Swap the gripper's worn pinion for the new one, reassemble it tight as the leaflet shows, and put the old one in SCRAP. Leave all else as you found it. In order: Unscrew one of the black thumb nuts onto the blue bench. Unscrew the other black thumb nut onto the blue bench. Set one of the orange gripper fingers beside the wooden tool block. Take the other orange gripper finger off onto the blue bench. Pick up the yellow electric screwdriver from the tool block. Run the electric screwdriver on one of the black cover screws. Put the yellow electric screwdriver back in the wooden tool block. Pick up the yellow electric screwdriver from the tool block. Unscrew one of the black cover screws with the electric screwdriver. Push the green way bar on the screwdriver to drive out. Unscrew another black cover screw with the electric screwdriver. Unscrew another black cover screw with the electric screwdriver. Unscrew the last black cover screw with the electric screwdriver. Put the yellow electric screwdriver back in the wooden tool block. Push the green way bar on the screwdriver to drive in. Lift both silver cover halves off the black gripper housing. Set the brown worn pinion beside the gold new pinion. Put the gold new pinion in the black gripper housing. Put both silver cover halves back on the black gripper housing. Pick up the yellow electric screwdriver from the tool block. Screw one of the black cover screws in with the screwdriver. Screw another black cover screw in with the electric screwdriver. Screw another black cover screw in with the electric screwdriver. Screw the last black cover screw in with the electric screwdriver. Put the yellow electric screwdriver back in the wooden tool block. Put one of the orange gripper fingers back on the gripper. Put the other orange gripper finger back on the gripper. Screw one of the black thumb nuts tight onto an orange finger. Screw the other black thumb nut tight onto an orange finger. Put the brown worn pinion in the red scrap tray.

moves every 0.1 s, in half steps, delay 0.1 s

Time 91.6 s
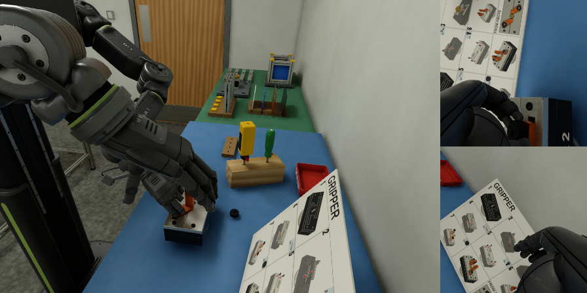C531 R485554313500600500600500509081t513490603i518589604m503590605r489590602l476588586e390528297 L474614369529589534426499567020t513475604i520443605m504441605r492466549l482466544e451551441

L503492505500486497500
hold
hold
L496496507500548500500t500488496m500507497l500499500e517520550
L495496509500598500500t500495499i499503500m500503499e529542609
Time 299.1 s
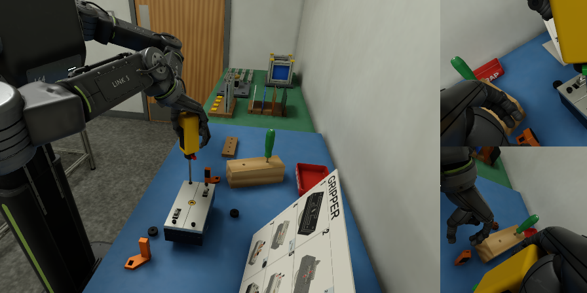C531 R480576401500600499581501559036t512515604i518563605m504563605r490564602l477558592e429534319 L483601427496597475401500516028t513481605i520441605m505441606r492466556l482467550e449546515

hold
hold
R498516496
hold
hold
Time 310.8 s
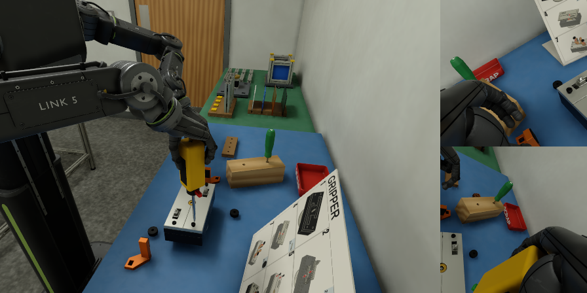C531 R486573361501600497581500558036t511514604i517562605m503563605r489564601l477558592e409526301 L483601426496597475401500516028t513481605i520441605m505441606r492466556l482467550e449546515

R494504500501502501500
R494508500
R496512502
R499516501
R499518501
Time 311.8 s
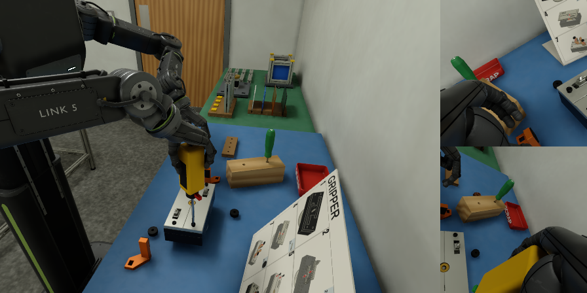C531 R486576361501600498582500558036t509514604i517562605m503563605r489565601l477558592e408528302 L483601427496597475401500516028t513481605i520441605m505441606r492466556l482467550e449546515

R497514500t505533490i500485497r500494499
hold
R496516499
hold
hold
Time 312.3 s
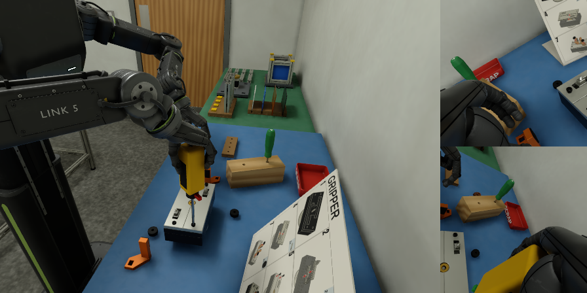C531 R486576361501600498582500558036t510514604i518562605m503563605r489564601l477558592e408528302 L483601427496597475401500516028t513481605i520441605m505441606r492466556l482467550e449546515

hold
hold
hold
R497516500
hold
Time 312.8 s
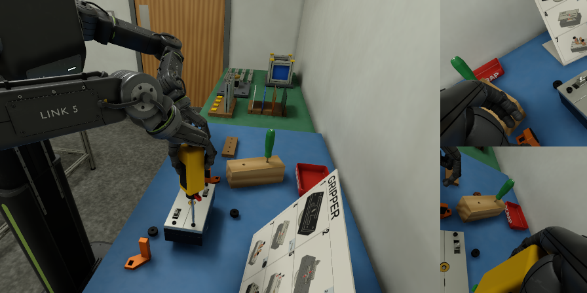C531 R486576361501600498582500558036t510514604i518562605m503563605r489564601l477558592e408528302 L483601427496597475401500516028t513481605i520441605m505441606r492466556l482467550e449546515

Rt505533490m500490498
hold
R497514497
hold
hold
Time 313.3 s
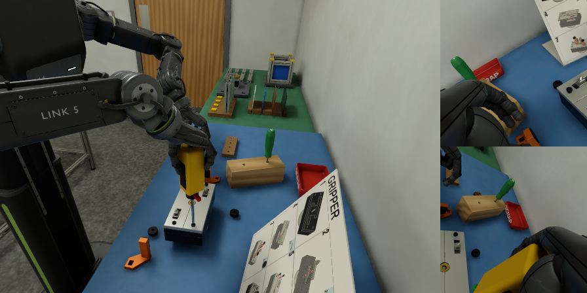C531 R486576361501600498582500558036t512514604i518562606m503563605r489564601l477558592e409528302 L483601427496597475401500516028t513481605i520441605m505441606r492466556l482467550e449546515

R496516499
hold
hold
hold
hold
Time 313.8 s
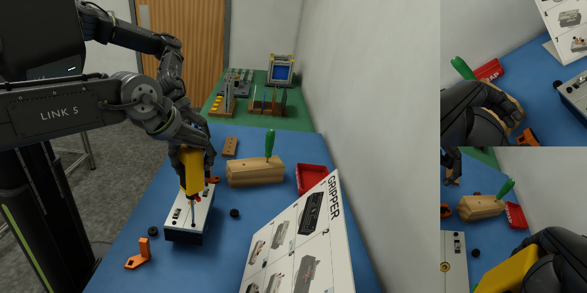C531 R486577361501600498582500558036t512514604i518562606m503563605r489564601l477558592e408528302 L483601427496597475401500516028t513481605i520441605m505441606r492466556l482467550e449546515

R499516499
hold
hold
hold
Rt502533490i499483496m501490498
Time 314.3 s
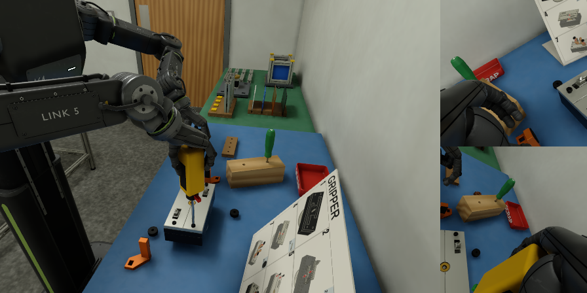C531 R486577361501600498582500558036t512514604i518562606m503563605r489564601l477558592e409528302 L483601427496597475401500516028t513481605i520441605m505441606r492466556l482467550e449546515

hold
Rt508533490i499486496r501493499
Rt512533490i499487497
hold
Rt517534490i499489497r500493499
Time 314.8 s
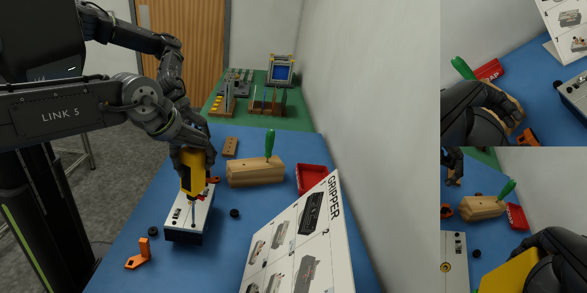C531 R486577362502600499581500559035t501514603i518559605m505564605r489568602l477558592e409528302 L483601427496597475401500516028t513481605i520441605m505441606r492466556l482467550e449546515

Rt520534490
Rt523534490i498491498
Rt525535490m498488497
hold
R497512497499500501500t527535489r499492499
R496510496499478501500
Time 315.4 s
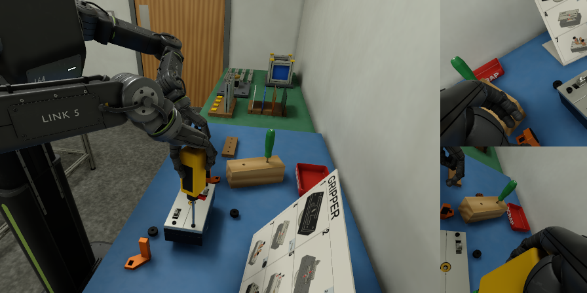C531 R486577362502600499580499560035t500514603i518559605m505564605r489569602l477558592e408528302 L483601427496597475401500516028t513481605i520441605m505441606r492466556l482467550e449546515

R494508495500454503500
R493506496500436503500
R493504496500428503500i498487497m498488497
R493502499499426501500
R493500499500430500500t513533488i499482495r501495499e532508521
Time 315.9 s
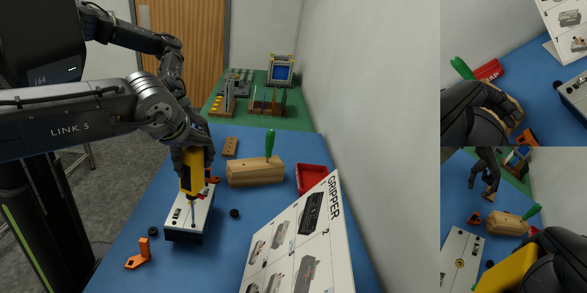C531 R485577361501600499549500587036t516515604i517564606m503564605r487564601l477558592e410529303 L483601426496597475401500516028t513481605i520441605m505441606r492466556l482467550e449546515

R494498500500450500500t508531489i499480495r501496500
R496498499t503530490m500490498r501497500
Rt498530490m501492498r501498501
Rt496530490i501480495r501498500
Rt495530490r501498500
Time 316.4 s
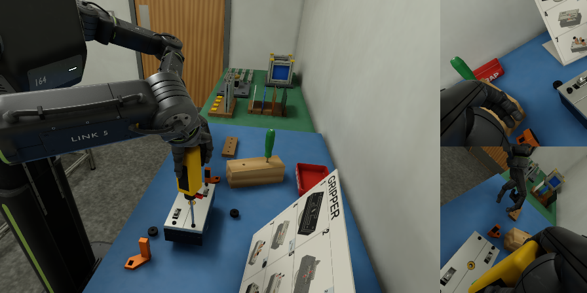C531 R485577361502600499523500597034t524516604i515564605m502561605r489559601l477558592e415530306 L483601426496597475401500516028t513481605i520441605m505441606r492466556l482467550e449546515

R497494500t494530490r501497500
R497472503t493530490
R501448511500504500500
R507440546500522500500t493531489i501480495
R514448587500544500500
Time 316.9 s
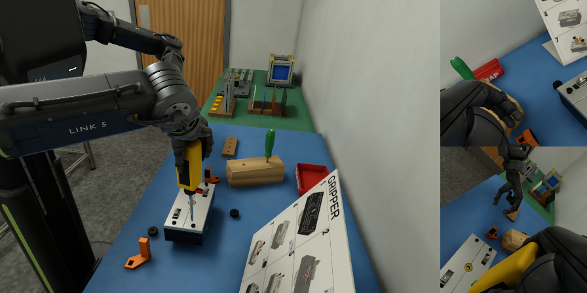C531 R485572361501600499525501597035t520516604i516564606m503562605r489560602l477558592e415529305 L483601426496597475401500516028t513481605i520441605m505441606r492466556l482467550e449546515

R520464616500560500500t493531489r501495499e544468529
R522474629501568499500
R524490636501570499500
R524508633501570499500t496532490i501482496
R518526609501556499500
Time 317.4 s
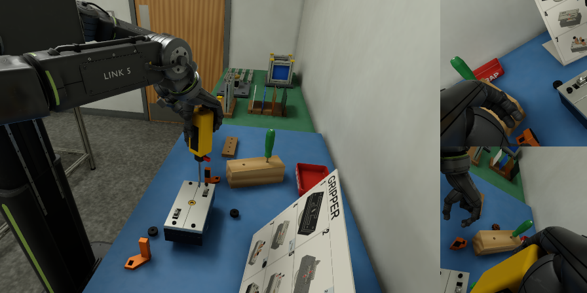C531 R491567389500600498569502572036t514514604i517563605m503563606r490562603l477558592e428522315 L483601426496597475401500516028t513481605i520441605m505441606r492466556l482467550e449546515

R510538576501540496500
R504530541500522497500t499533489i499484496r500493498
R500516516
hold
hold
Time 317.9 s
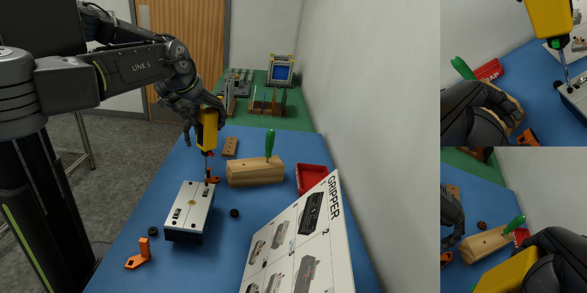C531 R493572400500600498581501558036t511513604i517562605m503563606r490563603l477558592e434524322 L483601427496597475401500516028t513481605i520441605m505441606r492466556l482467550e449546515

R497498497501500499500
hold
R497496500
hold
R497498500
R496502499500500497500
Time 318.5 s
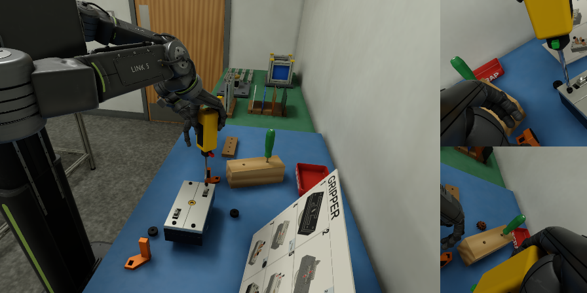C531 R493572399501600499581500558036t511513604i517562605m503563606r489563603l477558592e433524322 L483601426496597475401500516028t513481605i520441605m505441606r492466556l482467550e449546515

R497504497t502533489i500485496r500493498
R494504498498500496500
R496508499
R496514499
R497518500
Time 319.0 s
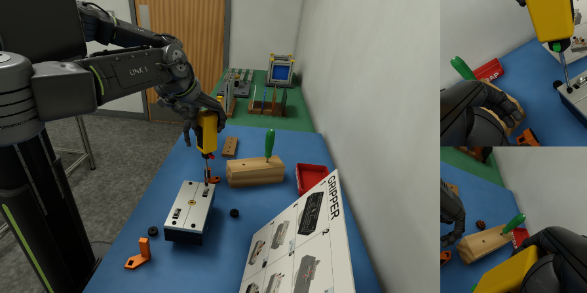C531 R492575399503600498581499558036t511514604i517562605m503563606r489563602l477558592e433526322 L483601426496597475401500516028t513481605i520441605m505441606r492466556l482467550e449546515

R497518500
R497516500
hold
hold
hold
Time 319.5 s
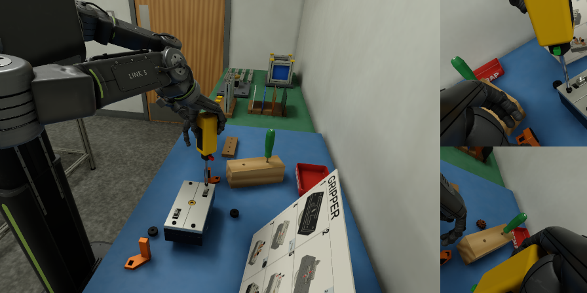C531 R492576399503600498581498558036t511514604i517562605m503563605r489563602l477558592e433527322 L483601427496597475401500516028t513481605i520441605m505441606r492466556l482467550e449546515

R500516497
R497516497
hold
hold
hold
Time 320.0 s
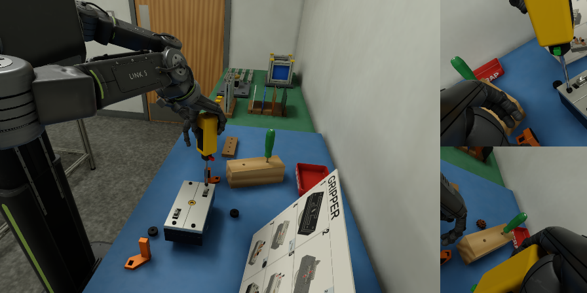C531 R492576399503600498581498558036t511514604i517562605m503563605r489563602l477558592e433527322 L483601427496597475401500516028t513481605i520441605m505441606r492466556l482467550e449546515

hold
R499516499
hold
hold
Rt503533490i500485497r500494498
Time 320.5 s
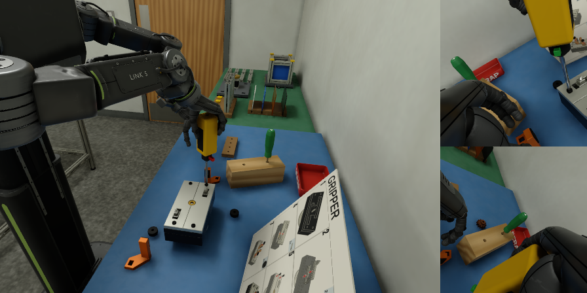C531 R492576399503600498581498558036t511514604i517562605m503563605r489563602l477558592e433527322 L483601427496597475401500516028t513481605i520441605m505441606r492466556l482467550e449546515

R497516497
hold
hold
hold
hold
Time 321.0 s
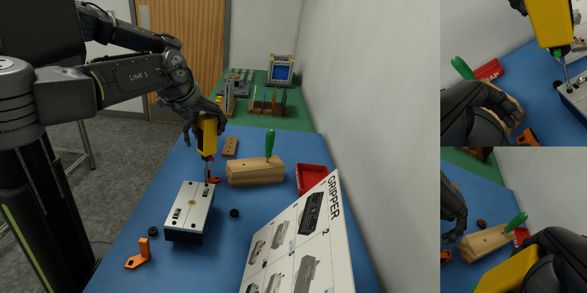C531 R492576399503600498581499558036t511514604i518562605m503563605r489564601l477558592e433527322 L483601427496597475401500516028t513481605i520441605m505441606r492466556l482467550e449546515

hold
R497516497
hold
hold
hold
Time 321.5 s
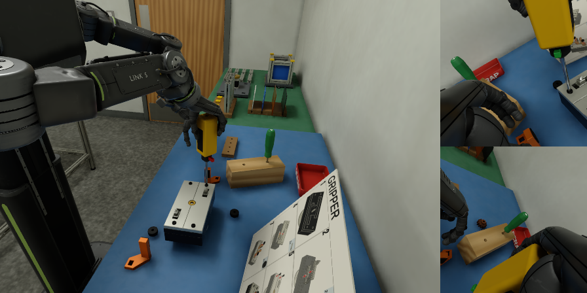C531 R492577399503600498581498558036t511514604i518562605m503563605r489564601l477558592e433527322 L483601427496597475401500516028t513481605i520441605m505441606r492466556l482467550e449546515

hold
hold
R499514499
Rt507533490i500486497m501490497r500494499
Rt514533490i499490497m500489497
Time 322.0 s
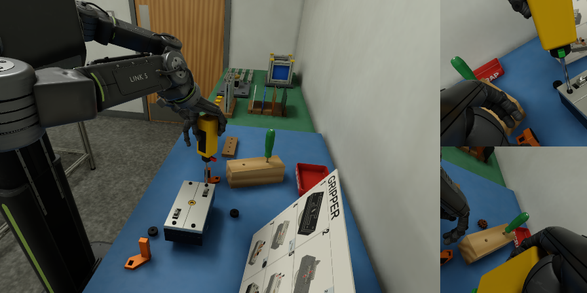C531 R492577400503600498581498559035t501514603i519559605m504564605r489567601l477558592e433527322 L483601427496597475401500516028t513481605i520441605m505441606r492466556l482467550e449546515

R500512494t521534490i499493498
Rt525534491i498494499
Rt526534490m497488497
R500512497t527534490i498493499
Rt528535489i498492498m497487497
hold
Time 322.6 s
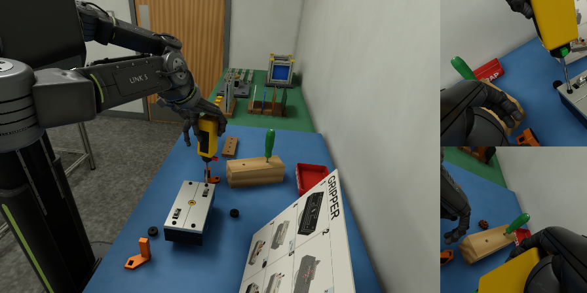C531 R492577399503600498580498560035t498514602i519558605m506565605r488566601l477558592e433528322 L483601427496597475401500516028t513481605i520441605m505441606r492466556l482467550e449546515

hold
hold
R497510497500482500500
R496508496500456500500
R496504496499438501500
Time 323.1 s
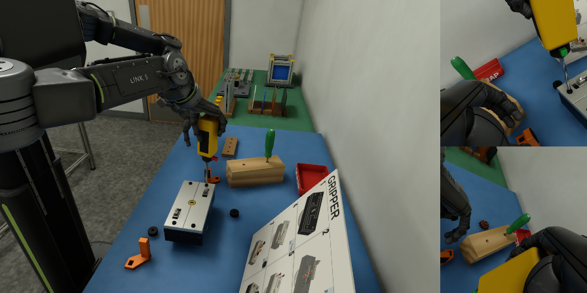C531 R492577399504600498578498563035t500514603i519559605m506565605r488565601l477558592e433527322 L483601426496597475401500516028t513481605i520441605m505441606r492466556l482467550e449546515

R494502498499432501500t523535488i497488497m497486497r501494499
R494500498501430501500t519534488i497485496
R493498499501432501500
R494498500503454500500t510532489i499482496m499488497r502496499
hold
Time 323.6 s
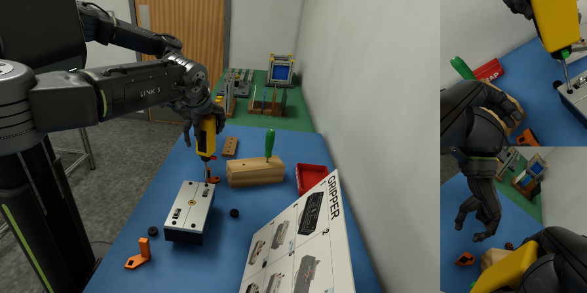C531 R492577398503600499536499593036t520515604i517564605m503563605r487561601l477558592e433529322 L483601426496597475401500516028t513481605i520441605m505441606r492466556l482467550e449546515

R496498499501494499500t501531489m500491497r501497500
hold
R497498500t498531490i500481496
Rt497531490r501497499
R499494501t496531490
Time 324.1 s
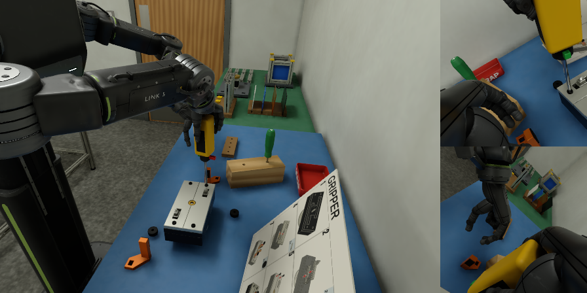C531 R491577398504600500526499597035t522515604i517564606m502562605r488558601l477558592e434530323 L483601427496597475401500516028t513481605i520441605m505441606r492466556l482467550e449546515

R499474501500502500500t495531490i500481495m501491497e503486503
R502454504500504500500e504470501
R517452520501520499500t494531489
R535470542500540500500
R553490561500558500500t494532489
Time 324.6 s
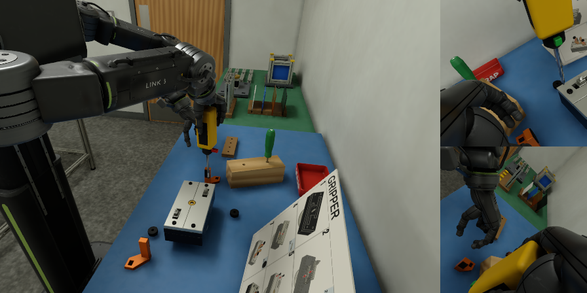C531 R494571401503600500536499593036t518515604i517563606m503562605r488560601l477558592e436525325 L483601426496597475401500516028t513481605i520441605m505441606r492466556l482467550e449546515

R565502574500568500500
R570508578501574499500t495532490i500482496r502496499
R570510581500576497500
R570510581500576497500
R570508578500576497500t498533489i500484496
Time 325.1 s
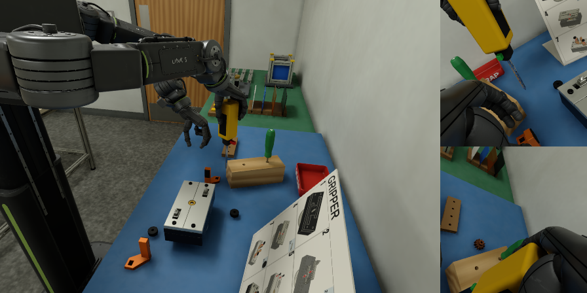C531 R508573416502600498576500565036t513514605i517562606m503563605r488562601l477558592e444521339 L483601427496597475401500516028t513481605i520441605m505441606r492466556l482467550e449546515

R568510577500576497500
R565512571501572496500
R547518555500554494500e508528617
R528522535500532497500e501538584
R509518514500514497500
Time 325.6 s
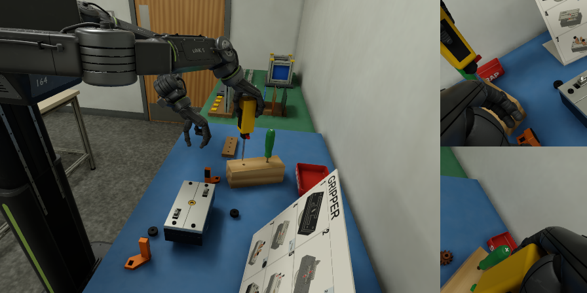C531 R523576431501600497598499521036t511514604i518562606m503563605r488563601l477558592e450523367 L483601427496597475401500516028t513481605i520441605m505441606r492466556l482467550e449546515

hold
R497502497500502497500
R497498497
hold
hold
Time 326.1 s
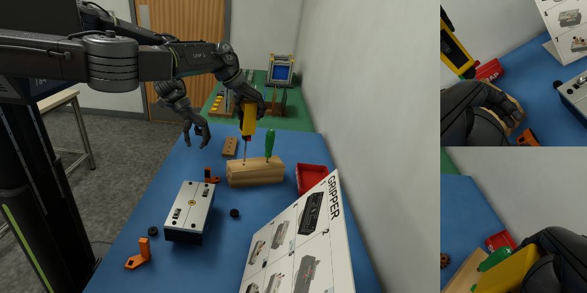C531 R524578432502600497599499517036t511514604i518562606m503563605r488563601l477558592e449527372 L483601426496597475401500516028t513481605i520441605m505441606r492466556l482467550e449546515

R497502497500504500500
R498506493503510500500
R498514493
R497522495503506500500
R496532499
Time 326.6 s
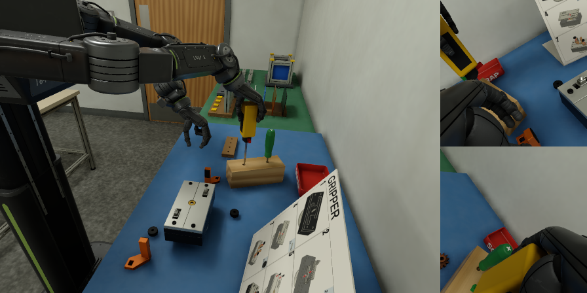C531 R524581432501600499599499513036t511514604i518562606m503563605r488563601l477558592e449529373 L483601427496597475401500516028t513481605i520441605m505441606r492466556l482467550e449546515

R496542499
R496552499
R496556496e492542515
R494552498t502533489r502494499e493544517
R496546496t501525493i499489497m500492498r501495499e493538517
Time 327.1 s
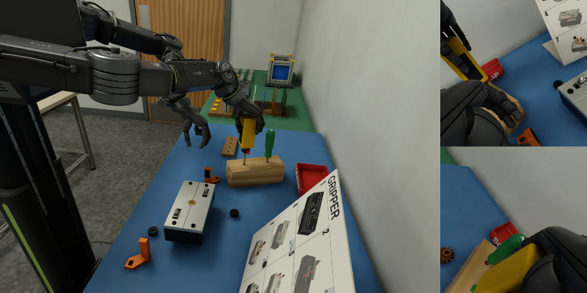C531 R524591432501600499599499512036t510514604i518562606m503564605r488563601l477558592e448534374 L483602427496597475401500516028t513481605i520441605m505441606r492466556l482467550e449546515

R497530497t500509499i500496500m500497500r500498500e495524517
R497516497t500499500i500501500m500501500r500501500l500501500e498510511
R496504499t500499500i500501500m500501500l500502500
Rt500499500i500502500m500502500r500502500l500503500
Rt500499500i500502500m500502500r500503500l500503500
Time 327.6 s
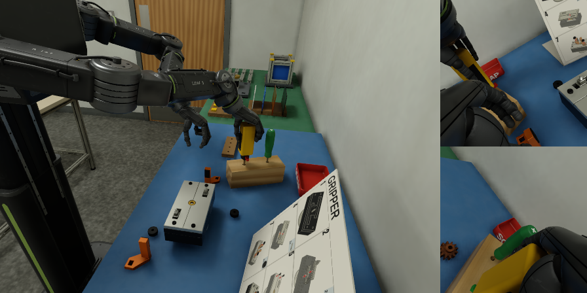C531 R524597432502600499599499512041t511511605i518564606m503565605r488564602l477560592e447539376 L483601427496597475401500516028t513481605i520441605m505441606r492466556l482467550e449546515

Rt500495500i500505500m500505500r500506500l500507500
Rt501491500i500510500m500510500r501511500l500514499
Rt501493500l500513499
Rm500504500r501504500
Rt501500500
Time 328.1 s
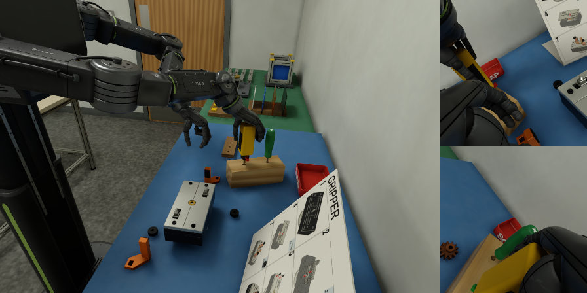C531 R524597432502600499599499512058t512503605i518574606m503575606r489576602l477575591e447539376 L483601427496597475401500516028t513481605i520441605m505441606r492466556l482467550e449546515

Rl500501500
hold
hold
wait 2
R496498496
hold
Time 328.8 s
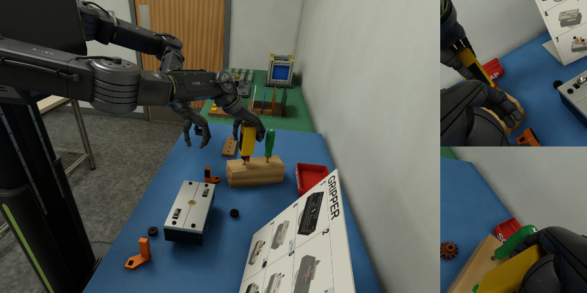C531 R524597432502600499599499512058t512504605i518574606m503575606r489575602l477577591e447539376 L483601427496597475401500516028t513481605i520441605m505441606r492466556l482467550e449546515

R496496496
hold
hold
hold
R497462497 L485504457503526497500e518500473
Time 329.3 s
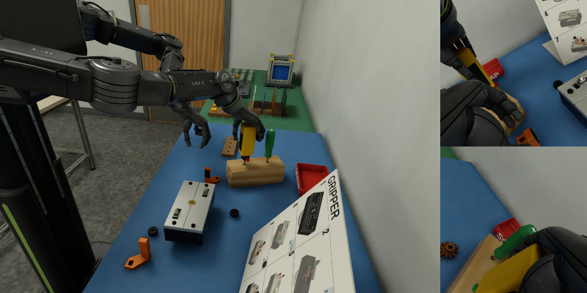C531 R524597432502600499599499512058t512504605i518574606m503575606r489575602l477577591e447539376 L483601427496597475401500516028t513481605i520441605m505441606r492466556l482467550e449546515

R497426497 L469510414505550491500e534502447
R496400496 L458514382508570488500
R497392495 L456514375508574488500
R497384497 L453514375508574488500
R497376500 L454514377508574488500e542486398
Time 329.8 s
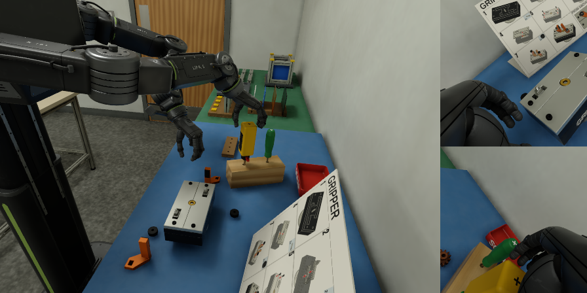C531 R524582431502600499599498512058t512504605i518574606m503575606r489575602l477577591e449532372 L477604410493598481413503549028t513481605i520441605m505441606r492466556l482467550e456547504

R496370504e504422504 L453516378506574490500e539480390
R496364504e502412510 L454518377506574490500e535472379
R497362503e497406516 L454522377506574490500e526470371
R497360503e492410525 L454524377506574487500e517462357
R497362503e486410531 L453526378506574487500e507454348
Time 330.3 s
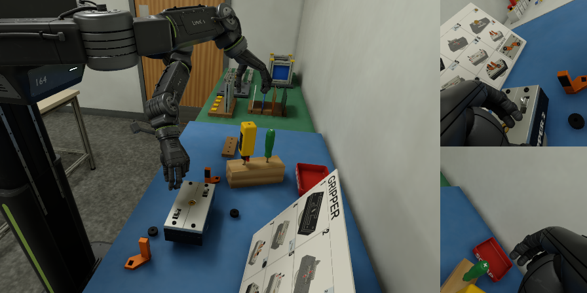C531 R524554432502600499599499512058t512504605i518575606m503575606r489575602l477577591e450515372 L468609384492599491452504588028t513481605i520441605m505441606r492466556l482467550e464543479

R497370503e482420535 L456526378506574487500e488470348
R496408502e485446529 L459524378506572487500e466512360
L459522383505568488500e447554378
L467514420502548494500e454556422
L479506460e472536462
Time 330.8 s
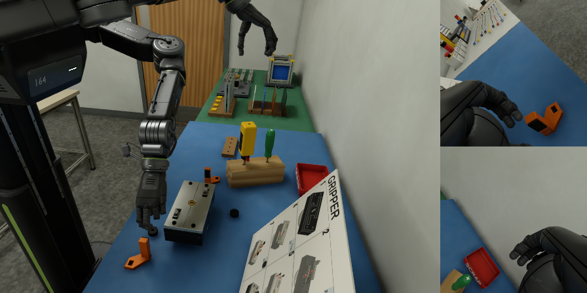C531 R524531433501600499599499512058t512504605i518574606m503575606r489575602l477577591e447499377 L460615357499600500506500600028t513481605i520441605m505441606r492466556l482467550e460541448

L491500489499508499500
R497498503 L497500500
hold
hold
L497518500
